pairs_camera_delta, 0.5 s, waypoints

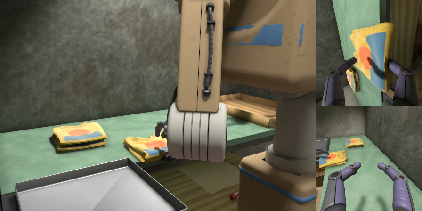R 190 -135 1209, -93 37 -1, -11 -24 96, 40, tips 0 -29 146, 0 28 147. L 11 127 911, -30 43 85, 28 90 -35, 63, tips 0 40 146, 0 -39 146. Base. Camera 1175, 1 -97 -24

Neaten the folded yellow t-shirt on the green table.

R: position x=+0 y=+1 z=+0 rotation rx=+0.2 ry=-0.1 rz=-0.1 grip=-1 thumb thumb_x=+0 thumb_y=-1 thumb_z=+0 index index_x=+0 index_y=+1 index_z=+0 | L: position x=+0 y=-3 z=-1 rotation rx=-0.7 ry=+0.2 rz=-0.6 grip=-9 thumb thumb_x=+0 thumb_y=-5 thumb_z=+0 index index_x=+0 index_y=+5 index_z=+0 | base forward=+0 left=+0 turn_left=+0.0
